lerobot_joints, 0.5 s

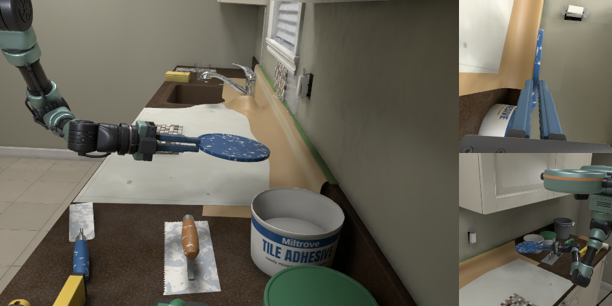R joints 87 -34 -38 129 58 -81 11, 463 -9 163, 92 36 -16, 15 7 99, 9. Torso joints 711. Camera 513 -819 467, 4 93 -37, 100 -2 6
{"j1.pos": 86.5, "j2.pos": -34.2, "j3.pos": -38.0, "j4.pos": 128.7, "j5.pos": 58.1, "j6.pos": -81.0, "j7.pos": 11.2, "grip.pos": 11, "t1.pos": 710.7}

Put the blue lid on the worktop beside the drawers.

{"j1.pos": 78.8, "j2.pos": -42.8, "j3.pos": -29.2, "j4.pos": 125.3, "j5.pos": 58.7, "j6.pos": -85.4, "j7.pos": -2.8, "grip.pos": 0, "t1.pos": 710.9}
